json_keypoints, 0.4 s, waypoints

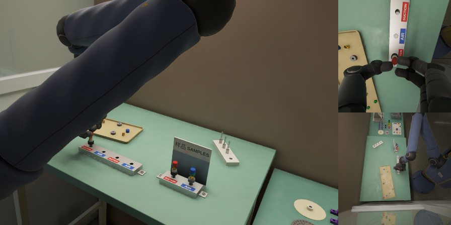R 465 -486 67, 1 0 -100, -69 73 0, 6, tips 0 -15 158, 15 14 160, -15 12 159. Base. Camera -394 -479 501, 88 -30 -37, -28 -95 9
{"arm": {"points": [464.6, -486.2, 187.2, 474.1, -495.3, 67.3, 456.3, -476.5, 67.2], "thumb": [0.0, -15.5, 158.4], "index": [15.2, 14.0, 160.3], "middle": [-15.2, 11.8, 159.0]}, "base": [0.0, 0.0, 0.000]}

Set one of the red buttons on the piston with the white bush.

{"arm": {"points": [464.9, -485.9, 187.6, 475.1, -495.7, 67.7, 456.1, -475.6, 67.6], "thumb": [0.0, -17.0, 158.4], "index": [15.2, 15.6, 160.3], "middle": [-15.2, 13.5, 159.0]}}
